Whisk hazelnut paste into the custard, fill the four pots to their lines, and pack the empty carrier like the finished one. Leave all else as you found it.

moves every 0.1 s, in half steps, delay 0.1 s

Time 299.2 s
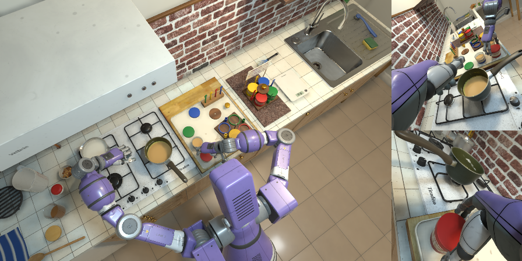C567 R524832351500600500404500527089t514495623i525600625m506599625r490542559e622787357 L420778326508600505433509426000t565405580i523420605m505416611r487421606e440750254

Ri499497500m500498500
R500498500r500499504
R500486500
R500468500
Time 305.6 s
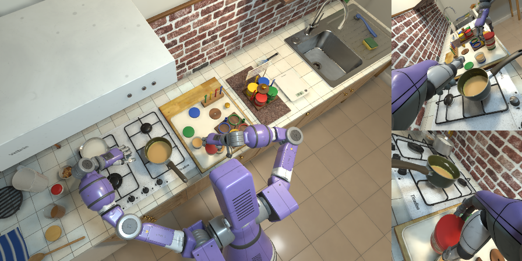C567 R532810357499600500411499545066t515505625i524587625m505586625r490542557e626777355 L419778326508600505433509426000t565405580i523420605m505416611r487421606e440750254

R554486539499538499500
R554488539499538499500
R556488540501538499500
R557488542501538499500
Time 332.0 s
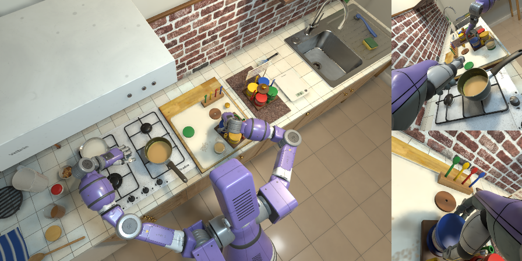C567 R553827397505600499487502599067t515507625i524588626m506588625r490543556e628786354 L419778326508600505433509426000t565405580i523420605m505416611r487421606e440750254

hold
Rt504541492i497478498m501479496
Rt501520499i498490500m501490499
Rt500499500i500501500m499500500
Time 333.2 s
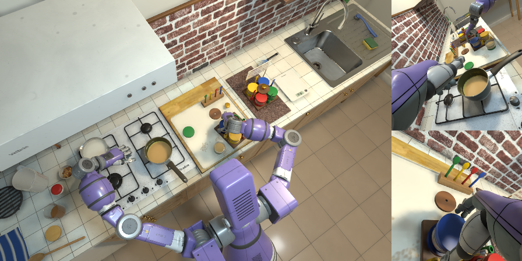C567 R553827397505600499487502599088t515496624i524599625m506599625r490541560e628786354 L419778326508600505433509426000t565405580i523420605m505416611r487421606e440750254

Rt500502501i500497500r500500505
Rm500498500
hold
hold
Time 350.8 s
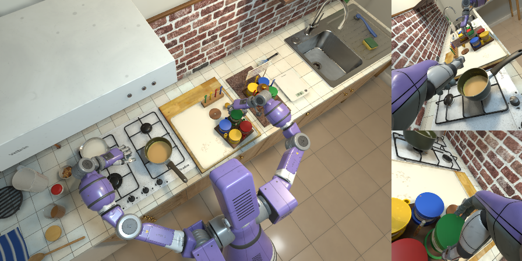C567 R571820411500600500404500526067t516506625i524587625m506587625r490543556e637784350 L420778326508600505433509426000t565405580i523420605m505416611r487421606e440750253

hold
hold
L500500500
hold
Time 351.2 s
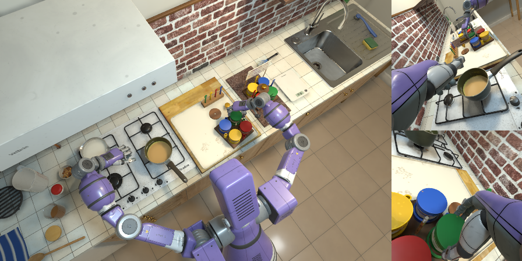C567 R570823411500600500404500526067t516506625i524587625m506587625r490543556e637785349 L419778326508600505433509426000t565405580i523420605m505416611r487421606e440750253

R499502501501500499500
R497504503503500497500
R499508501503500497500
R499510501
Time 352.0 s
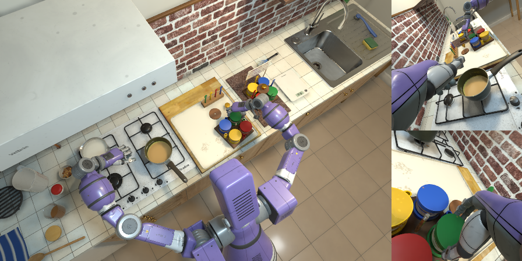C567 R570826412502600502404502526067t516506625i524587625m506587625r490543556e637786349 L419778326508600505433509426000t565405580i523420605m505416611r487421606e440750253

R500510500
R500510500
hold
R500498500
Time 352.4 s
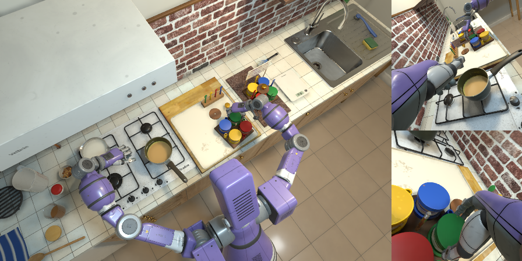C567 R570827412502600502404502526067t516506625i524587625m506587625r490543556e637787349 L419778326508600505433509426000t565405580i523420605m505416611r487421606e440750253

hold
hold
hold
hold
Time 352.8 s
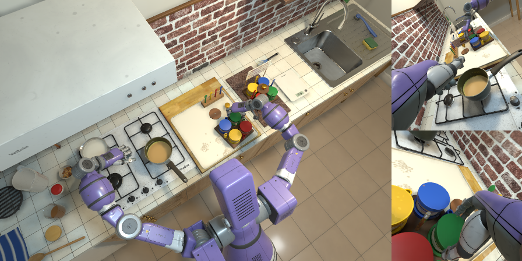C567 R570827412503600502404502526067t516506625i524587625m506587625r490543556e637787349 L419779326508600505433509426000t565405580i523420605m505416611r487421606e440750253

hold
R501500499t501527497i498485499m500487498
Rt500503500i500499500m500499500
Rt500499500i500501500m500501500
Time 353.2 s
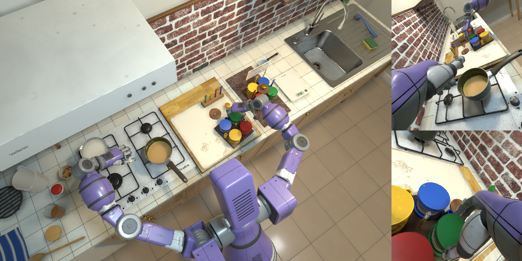C567 R570827412502600502404502526067t516505625i524588625m506587625r490543556e637787349 L419778326508600505433509426000t565405580i523420605m505416611r487421606e440750253

Rt500499500i500502500m500502500
Rt500499500i500502500m500502500
Rt500498500i500502500m500502500
Rt500493500i500507500m501507500r500499503
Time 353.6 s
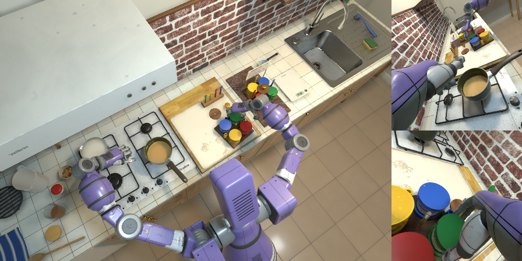C567 R570827412502600502404502526073t516503625i524590625m506590625r490543556e637787349 L419778326508600505433509426000t565405580i523420605m505416611r487421606e440750253

Rt500495500i500506500r500499505
Rr500499505
Rm500501500r500499506
Rr500499505
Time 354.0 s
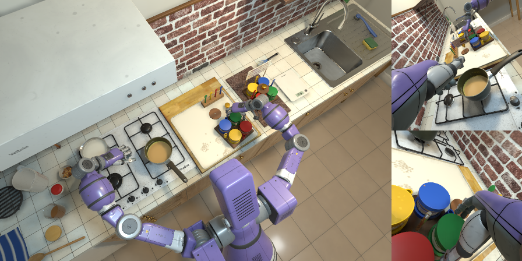C567 R570827412502600502404502526084t516497625i524596625m506597625r490542561e637787349 L419778326508600505433509426000t565405580i523420605m505416611r487421606e440750253

Rr500499504
hold
Rr500499501
hold
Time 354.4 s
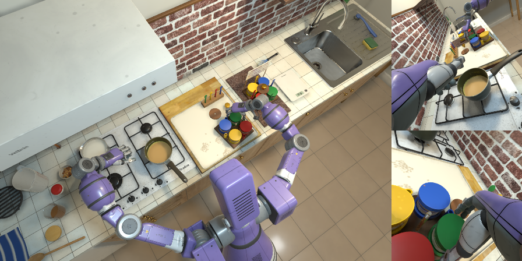C567 R570827412502600502404502526084t516497625i524597625m506596625r490541565e637787349 L419778326508600505433509426000t565405580i523420605m505416611r487421606e440750253

hold
hold
R497476500
R489454497500502500500
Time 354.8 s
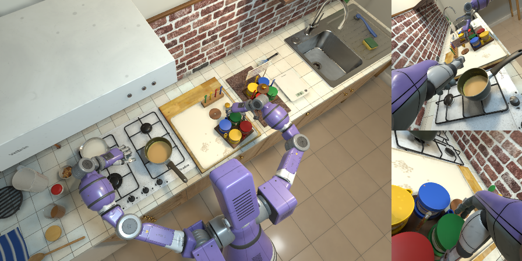C567 R570827412503600502404502526084t516497625i524597625m506596625r490540566e637787349 L419778326508600505433509426000t565405580i523420605m505416611r487421606e440750253

R465442491500506500500
R436444483499510501500
R416454477499512501500
R406470473499514501500
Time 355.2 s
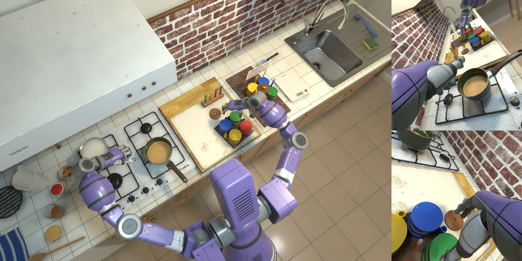C567 R561815409502600502405501531084t516497625i524597625m506596625r490540566e634784351 L420778326508600505433509426000t565405580i523420605m505416611r487421606e440750253

R403478473500514500500e456488522
R401478473500514500500
R402476472499514501500
R402478472500514503500
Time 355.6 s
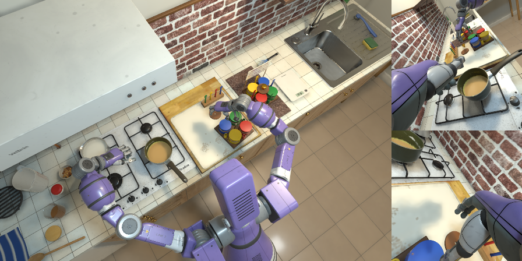C567 R541810403502600501409502541084t516497625i524597625m506596625r490540566e624782356 L419778326508600505433509426000t565405580i523420605m505416611r487421606e440750254

R403478473500516503500
R402478472499516501500
R402478472499516501500
R403478473501514501500e421478510
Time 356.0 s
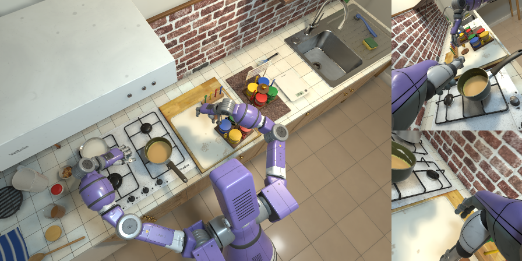C567 R520805398501600500414501551084t516497625i524597625m506596625r490540566e610780360 L420778326508600505433509426000t565405580i523420605m505416611r487421606e440750254

R406480473501514501500e419476505
R408478474501514501500e419476500
R425484480499510501500
R447486485499508501500
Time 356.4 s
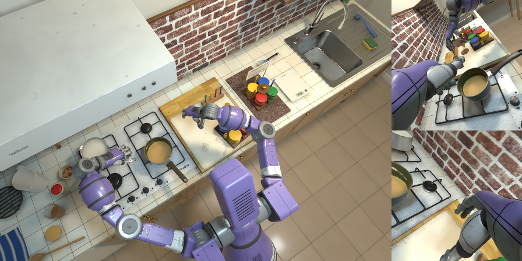C567 R501801392500600500420500559084t516497625i524597625m506596625r490540566e592775362 L419778326508600505433509426000t565405580i523420605m505416611r487421606e440750253

R472494492
hold
R500500500
hold
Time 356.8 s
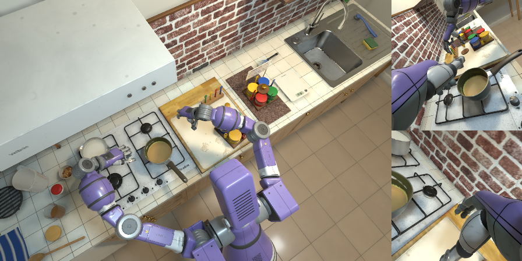C567 R495800391500600499421500562084t516497625i524597625m506596625r490540566e585774361 L419779326508600505433509426000t565405580i523420605m505416611r487421606e440750253

hold
B500498500
B501493500
B501488501
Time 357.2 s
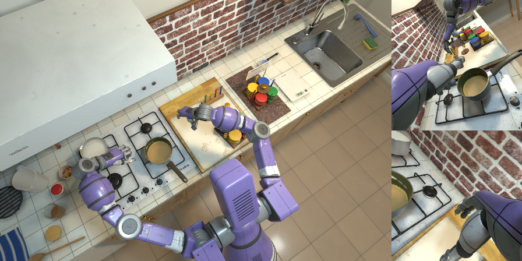C567 R496800391500600499421500562084t516497625i524597625m506596625r490540566e585774361 L420779327508600505433509426000t565405580i523420605m505416611r487421606e441750254

B502483501
B502479501
B503474502
B503471502
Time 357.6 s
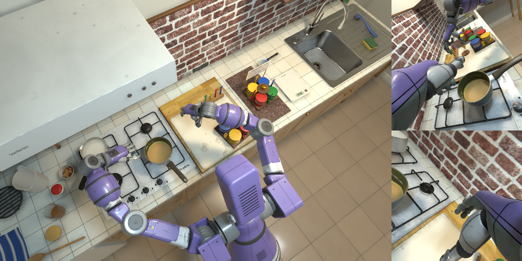C567 R501800395500600499421500561084t516497625i524597625m506596625r490540566e590774365 L426779331508600505433509426000t565405580i523420605m505416611r487421606e446750257

B504468502
B504465502
B504463502
B504462502
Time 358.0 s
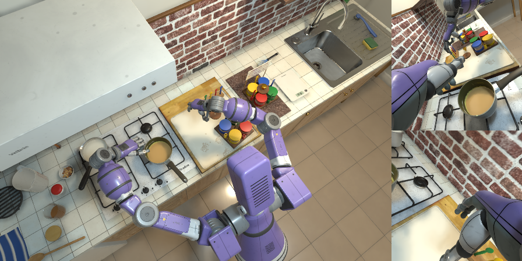C567 R512800403500600499421500561084t516497625i524597625m506596625r490540566e600774373 L436779338508600505434509426000t565405580i523420605m505416611r487421606e456750264

B504461503
B504462503
B505462502
B505463502
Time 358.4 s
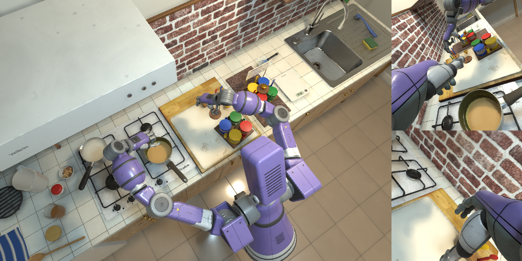C567 R524800412500600499420500560084t516497625i524597625m506596625r490540566e613774383 L449778347508600505434509425000t565405580i523420605m505416611r487421606e469750273

B504466502
B503469502
B503472502
B503475502
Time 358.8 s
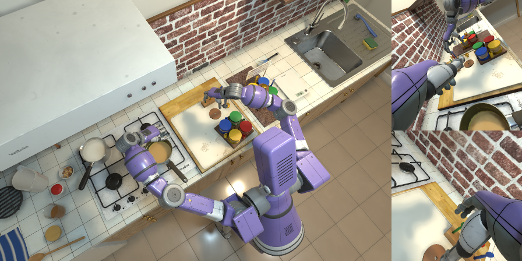C567 R535800420500600499420500560084t516497625i524597625m506596625r490540566e624774392 L460778355508600505435509425000t565405580i523420605m505416611r487421606e481750281

B502479501
B501484501
B501488501
B501494501
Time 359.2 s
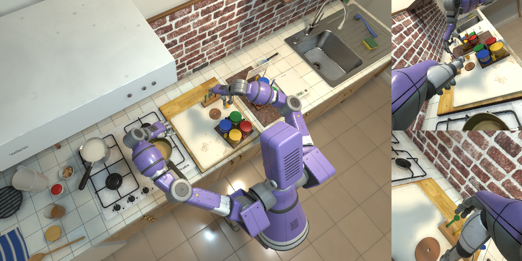C567 R541800425500600499420500559084t516497625i524597625m506596625r490540566e631774397 L466778359508600505435509424000t565405580i523420605m505416611r487421606e488750286

hold
hold
hold
hold
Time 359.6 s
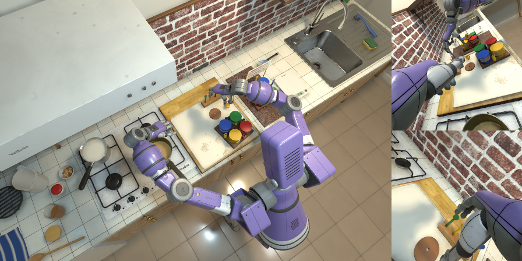C567 R541800425500600499419500559084t516497625i524597625m506596625r490540566e632774398 L466779359508600505435509424000t565405580i523420605m505416611r487421606e490750287

hold
hold
hold
R500520500500496500500t499497500i499503500m500503500
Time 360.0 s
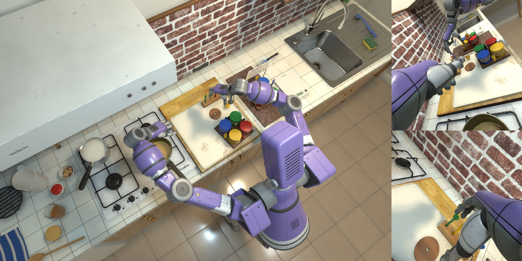C567 R541800425500600499419500559084t516497625i524597625m506596625r490540566e632774398 L467778359508600505435509424000t565405580i523420605m505416611r487421606e490750287

R501544501500492500500t499496500i499504500m500504500
R503572503500486500500
R500584503501484501500i500501500
R499594501501482501500
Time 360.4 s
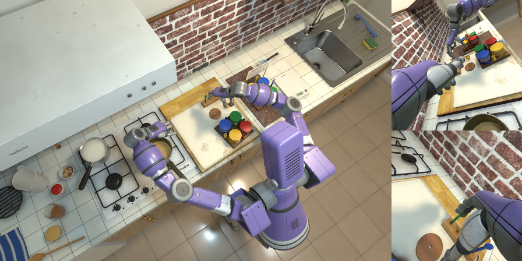C567 R541810426500600499415500553092t515493625i523601625m506600625r490540566e633779399 L467778359508600505435509424000t565405580i523420605m505416611r487421606e490750287

R501594501500482500500
R503592503500482500500e511542497
R503590503501482501500e510538496
R500570503501486501500
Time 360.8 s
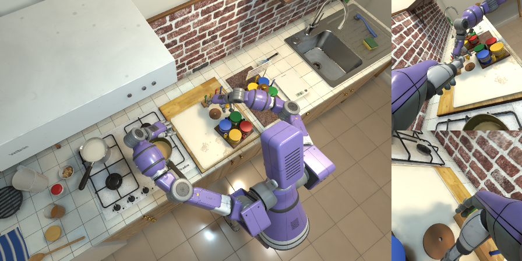C567 R541830426500600500409500542092t515493625i524600625m506600625r490540566e636789398 L467779359508600505435509424000t565405580i523420605m505416611r487421606e490750287

R500554500500490500500
R499530499
R500510500
hold
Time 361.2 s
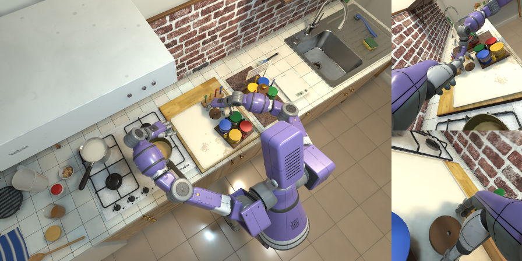C567 R541840426499600500407499536092t515493625i524600625m506600625r490540566e636794397 L467779359508600505435509424000t565405580i523420605m505416611r487421606e490750287

hold
hold
hold
R499502499
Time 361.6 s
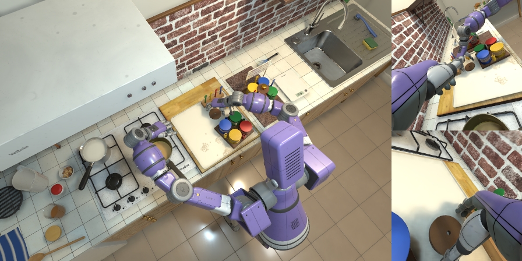C567 R541839426499600500407499536092t515493625i524600625m506600625r490540566e636794397 L467778359508600505435509424000t565405580i523420605m505416611r487421606e490750287

R499506496
R497510494
R497510494
R499510496
